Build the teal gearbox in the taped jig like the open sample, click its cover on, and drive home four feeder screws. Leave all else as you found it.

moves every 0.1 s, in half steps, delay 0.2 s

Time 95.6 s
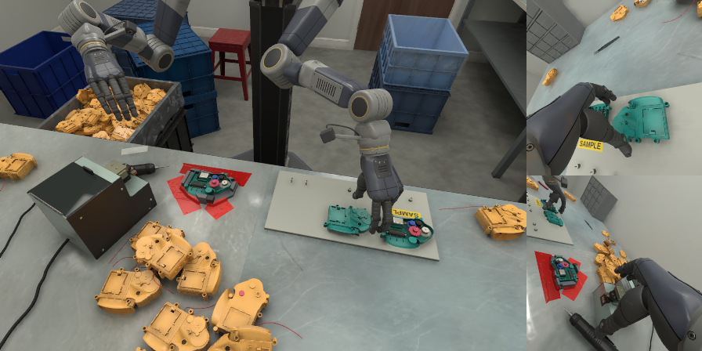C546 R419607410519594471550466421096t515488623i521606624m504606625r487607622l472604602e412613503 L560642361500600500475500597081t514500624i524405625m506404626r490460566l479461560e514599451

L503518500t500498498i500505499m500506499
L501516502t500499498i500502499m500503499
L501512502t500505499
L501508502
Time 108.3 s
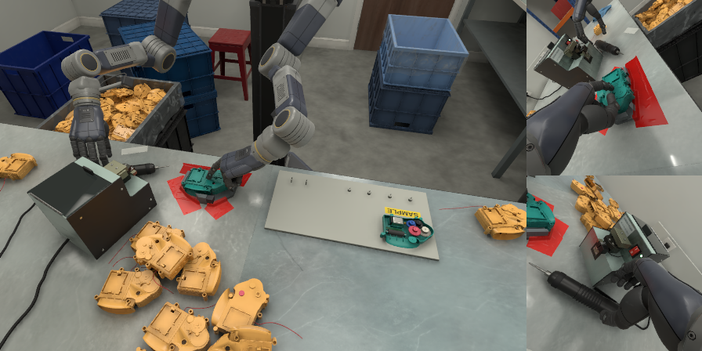C546 R399638399501599483525484405054t515513624i521581625m504582625r488583622l473584609e414613501 L483647386489599500599511497000t532422595i531382618m505460564r490463559l478463554e512601456

L496528505i497511505
Li497513505
L497528507i496515506
R499506498 L497528507498500487500i496516507
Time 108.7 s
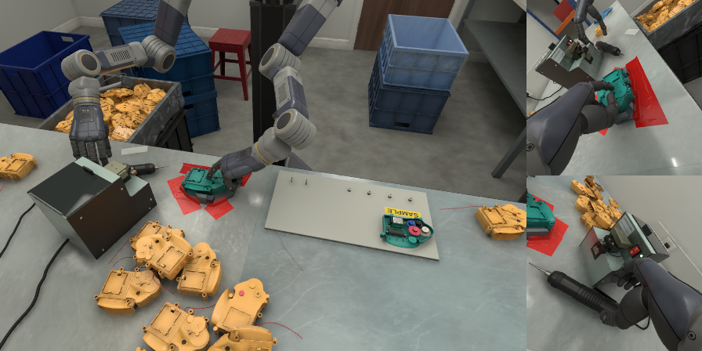C546 R399638399501599483525484405054t515513624i521581625m504582625r488583622l473584609e414613501 L483647386488599500599512496000t532422595i531383618m505460564r490463559l478463554e512601456

R496518498503500500500 L500530507499500491500i495517507
R496528498 L502530506499500496500i496517506
R498530497 L502530506501500502500i496517506e499504506
R500530497 L501528504499498506500
